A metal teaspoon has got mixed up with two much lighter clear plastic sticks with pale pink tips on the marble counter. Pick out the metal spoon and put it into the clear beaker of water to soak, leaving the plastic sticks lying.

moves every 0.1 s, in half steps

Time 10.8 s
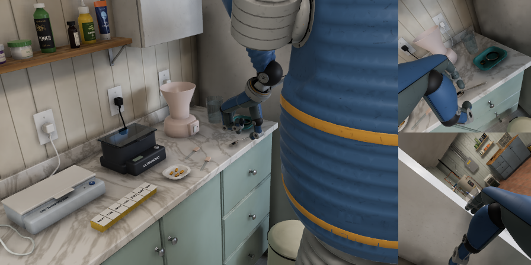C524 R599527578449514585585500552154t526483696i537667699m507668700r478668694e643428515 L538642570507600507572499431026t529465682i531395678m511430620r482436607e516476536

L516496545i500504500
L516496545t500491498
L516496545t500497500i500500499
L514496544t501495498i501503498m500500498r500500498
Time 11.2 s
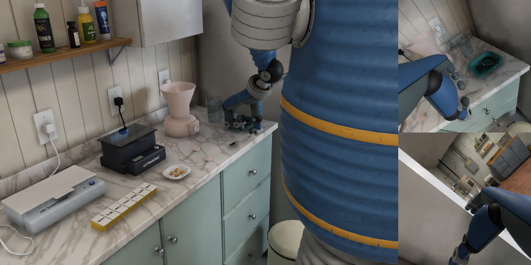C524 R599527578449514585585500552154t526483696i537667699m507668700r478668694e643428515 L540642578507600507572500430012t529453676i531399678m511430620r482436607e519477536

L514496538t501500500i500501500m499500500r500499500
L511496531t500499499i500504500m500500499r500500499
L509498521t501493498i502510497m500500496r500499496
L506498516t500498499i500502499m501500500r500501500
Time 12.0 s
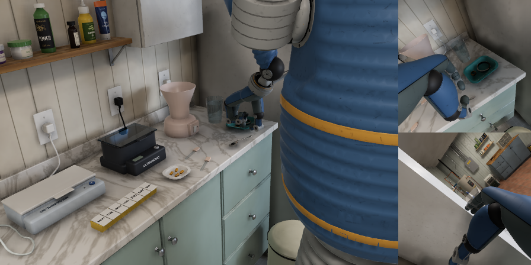C524 R599527578449514585585500552154t526483696i537667699m507668700r478668694e643428515 L542642585507599507572500430009t530449676i532400678m511430620r482435607e521477537

hold
L501504496
L503514497
L503528495500498500500
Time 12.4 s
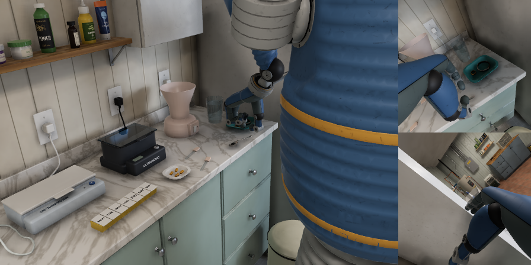C524 R599527578449514585585500552154t526483696i537667699m507668700r478668694e643428515 L542643585507599507572500430009t530450676i532400678m511430620r482435607e521478537

L503536497
L501536496
L501532496
L501526496
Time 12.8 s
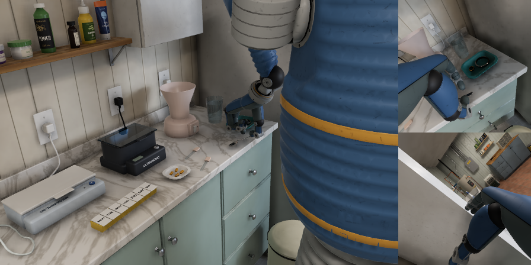C524 R599527578449514585585500552154t526483696i537667699m507668700r478668694e643428515 L542650585507599507572500431009t530450676i532400678m511430620r482435607e522484539

L502520499
L502516499
L502510499
hold
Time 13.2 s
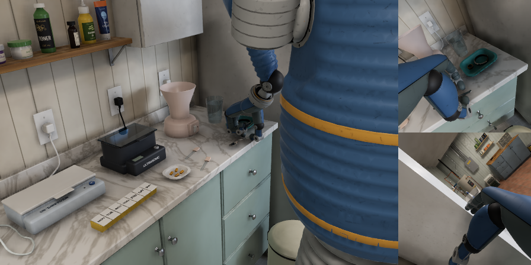C524 R599527578449514585585500552154t526483696i537667699m507668700r478668694e643428515 L542653585507599507572500431009t530450676i532400678m511430620r482435607e522487540

hold
Li499500500
hold
Lt499501500i499500501
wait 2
Li499499501
Lt500495500i500505500
hold
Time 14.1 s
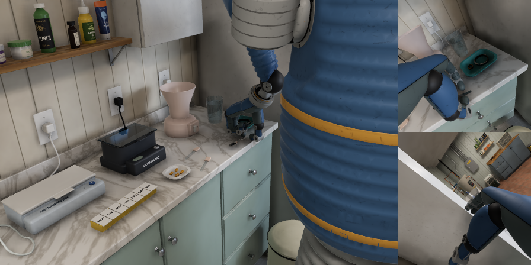C524 R599527578449514585585500552154t526483696i537667699m507668700r478668694e643428515 L542653585507599508572500431006t529448676i532402678m511430620r482435607e522488540

Li501505500
Lt500497500i500505500
Li500504500
Lt500498500i500504500
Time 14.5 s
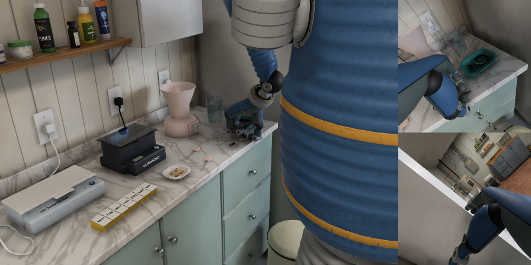C524 R599527578449514585585500552154t526483696i537667699m507668700r478668694e643428515 L542653585507599508572500431000t529444676i533407678m511430620r482435607e522488540

Lt500497500i500504500
Lt500496500i500504500
Li500504500
Lt500496500i500504501
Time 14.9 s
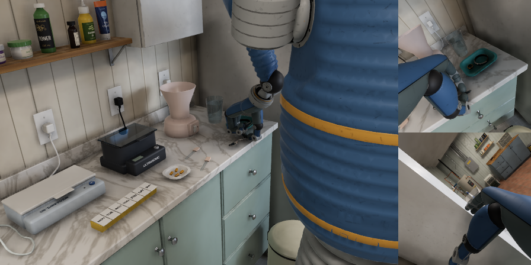C524 R599527578449514585585500552154t526483696i537667699m507668700r478668694e643428515 L542653585507599508572500431000t529441676i533411678m511430620r482435607e522488540

Lt500496500i500504501
Lt500496500
Lt500496500i500502500
Lt501499499i501503499r500500499
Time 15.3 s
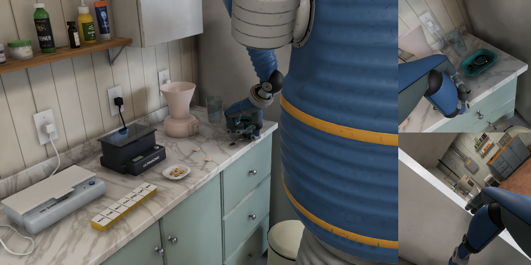C524 R599527578449514585585500552154t526483696i537667699m507668700r478668694e643428515 L542653585507599508572500431000t529438676i533414679m511430620r482435607e522487540

Lt501498498i501504498m500500497r500500497
Lt501497498i501505498m500500496r500500496
L503494497m500500495r500500496
L503488497r500500497
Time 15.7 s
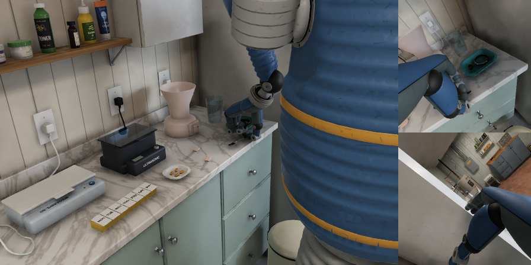C524 R599527578449514585585500552154t526483696i537667699m507668700r478668694e643428515 L542653585507599508572500431000t530438676i534415679m511430616r482435603e522487540

L500478498
L498468500
L495458503
L495448505
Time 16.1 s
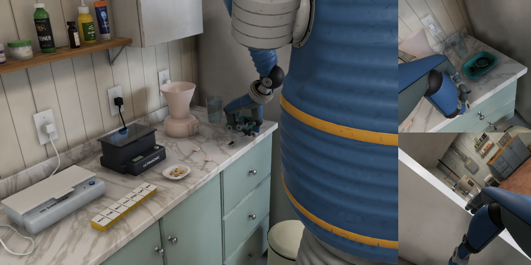C524 R599527578449514585585500552154t526483696i537667699m507668700r478668694e643428515 L542648585507599508572500431000t530438676i534415679m511430614r482435601e522484539

L493444504e481460485
L493444504e483460484
L493458503
L498474501
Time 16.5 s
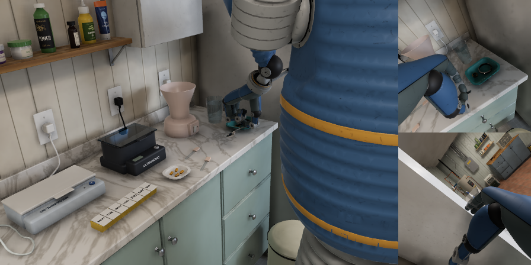C524 R599527578449514585585500552154t526483696i537667699m507668700r478668694e643429515 L541640586507599508572500431000t530438676i534415679m511430614r482435601e519476536

hold
hold
L500498498
hold
L500496498500498500500
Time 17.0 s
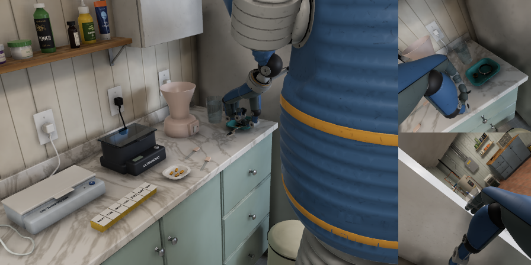C524 R599527578449514585585500552154t526483696i537667699m507668700r478668694e643428515 L541640586507599507572500431000t530438676i534415679m511430614r482435601e519475536

L499490504506496499500
L498482510511492498500
L494472517521486497500
L492462525528480494500
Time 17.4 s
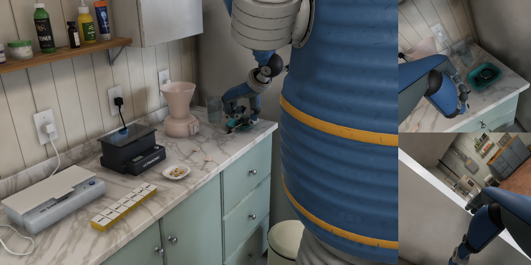C524 R599527578449514585585500552154t526483696i537667699m507668700r478668694e643428515 L540637588508599513575503434000t530438676i534415679m511430614r482435601e519475536

L489456530534476494500
L488452534536474494500
L485450536536472494500
L485448536539472493500
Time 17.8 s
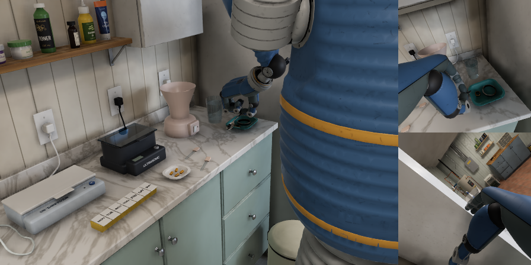C524 R599527578449514585585500552154t526483696i537667699m507668700r478668694e643428515 L537629596507593536585513449000t530438676i534415679m511430614r482435601e518476536

L485448538539470493500
L483448535539470493500
L481448537539470493500
L480448534539470493500
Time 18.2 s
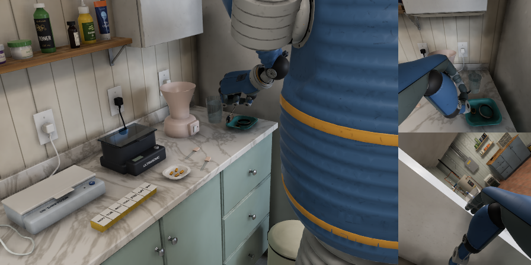C524 R599527578449514585585500552154t526483696i537667699m507668700r478668694e643428515 L534620603503582556593518468000t530438676i534415679m511430614r482435601e518478537

L480448534539470493500
L480446534539470493500
L478446534537470492500
L476446531537470492500
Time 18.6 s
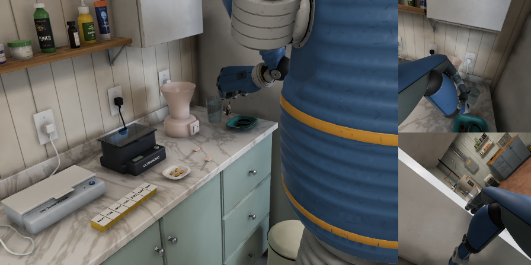C524 R599527578449514585585500552154t526483696i537667699m507668700r478668694e643428515 L529610610495569573598518489000t530438676i534415679m511430614r482435601e519481538

L476446531537470492500
L476446531539470491500
L479448530539470491500
L477450529539472493500
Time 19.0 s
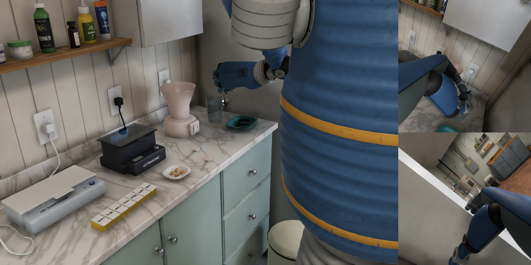C524 R599527578449514585585500552154t526483696i537667699m507668700r478668694e643428515 L525601616484552584599513510000t530438676i534415679m511430614r482435601e520485539

L477456527539474493500
L477460529540474495500
L479468530543476494500
L479478530544476496500
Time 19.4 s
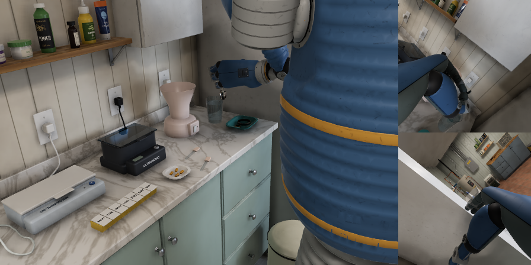C524 R599527578449514585585500552154t526483696i537667699m507668700r478668694e643428515 L520595621474535590596507525000t530438676i534415679m511430614r482435601e522491541

L479486530544478496500
L477494529544480498500
L479500528542484498500
L479506526537486499500e535574510
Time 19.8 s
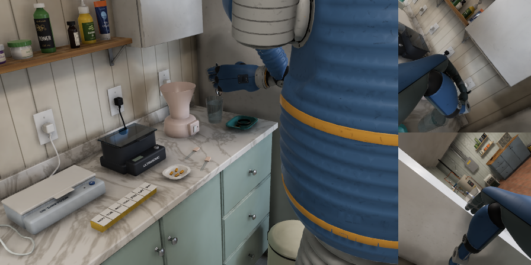C524 R599527578449514585585500552154t526483696i537667699m507668700r478668694e643428515 L515592627462513592592497538000t530438676i534415679m511430614r482435601e525502543

L484510523531490499500e539564507
L487510520525492500500e542556506
L493508513519494498500e528544503
L494506507513496499500e518532500
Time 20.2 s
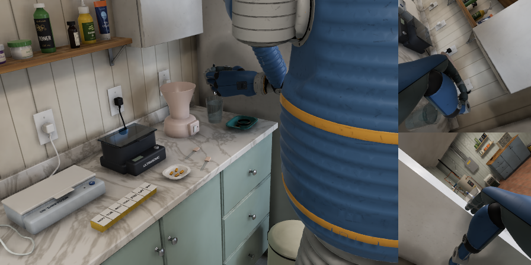C524 R599527578449514585585500552154t526483696i537667699m507668700r478668694e642428515 L512593631456496590590489543000t530438676i534415679m511430614r482435601e531511544

L497502503e508520500
hold
hold
hold
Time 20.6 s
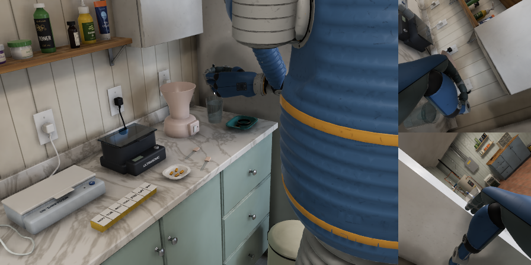C524 R599527578449514585585500552154t526483696i537667699m507668700r478668694e643428515 L512594631456495590589488543000t530438676i534415679m511430614r482435601e532513544

hold
hold
L500510498500500498500
L500526498502500499500
L501550496
